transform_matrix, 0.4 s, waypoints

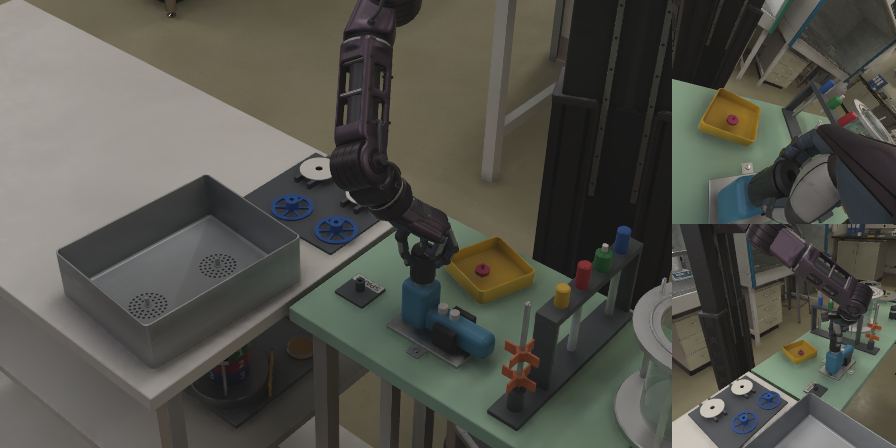R 457 -228 131, 0 -1 -100, -37 93 -1, 29, tips 12 18 104, 20 60 105, 5 59 105, -9 36 47, -18 35 43. Base. Camera 1679 63 1164, -75 -26 -61, -32 95 -1
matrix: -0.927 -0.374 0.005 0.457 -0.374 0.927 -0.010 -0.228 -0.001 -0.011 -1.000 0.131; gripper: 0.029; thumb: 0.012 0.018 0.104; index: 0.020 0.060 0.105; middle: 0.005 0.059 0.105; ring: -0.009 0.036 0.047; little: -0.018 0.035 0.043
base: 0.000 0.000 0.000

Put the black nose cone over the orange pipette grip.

matrix: -0.889 0.458 0.003 0.455 0.458 0.889 -0.008 -0.229 -0.006 -0.006 -1.000 0.128; gripper: 0.014; thumb: 0.013 0.039 0.098; index: 0.019 0.048 0.102; middle: 0.004 0.051 0.102; ring: -0.009 0.036 0.046
